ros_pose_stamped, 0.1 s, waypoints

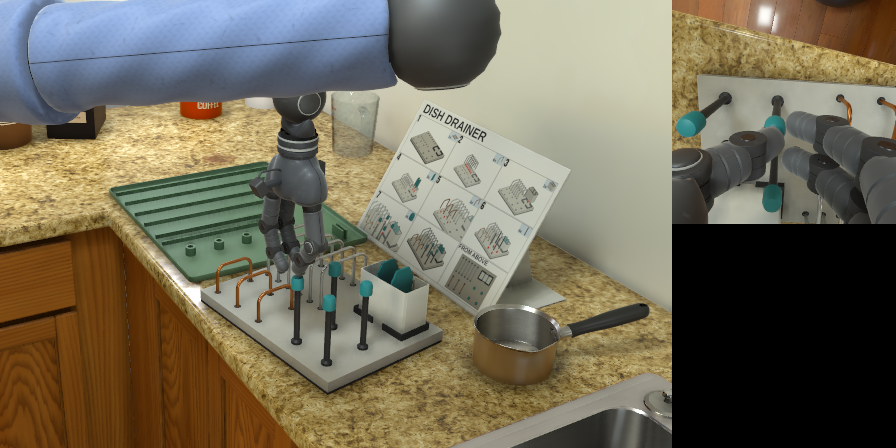R 524 -405 171, 0 0 -100, 23 97 0, 0, tips 0 -11 177, 15 11 178, -15 9 179. Base. Camera -488 -1189 839, 74 52 -43, 59 -81 4
pose: {position: {x: 0.5235, y: -0.4048, z: 0.1710}, orientation: {x: 0.115, y: 0.993, z: 0.001, w: 0.000}}
gripper: {position: 0.0000}
thumb: {thumb_x: 0.0000, thumb_y: -0.0113, thumb_z: 0.1767}
index: {index_x: 0.0152, index_y: 0.0106, index_z: 0.1784}
middle: {middle_x: -0.0152, middle_y: 0.0093, middle_z: 0.1786}
base: {forward: 0.0000, left: 0.0000, turn_left: 0.000}

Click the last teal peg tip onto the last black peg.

pose: {position: {x: 0.5234, y: -0.4051, z: 0.1673}, orientation: {x: 0.113, y: 0.994, z: 0.007, w: 0.002}}
thumb: {thumb_x: 0.0000, thumb_y: -0.0030, thumb_z: 0.1736}
index: {index_x: 0.0152, index_y: 0.0036, index_z: 0.1759}
middle: {middle_x: -0.0152, middle_y: 0.0022, middle_z: 0.1760}
base: {forward: -0.0001, left: -0.0001, turn_left: -0.001}
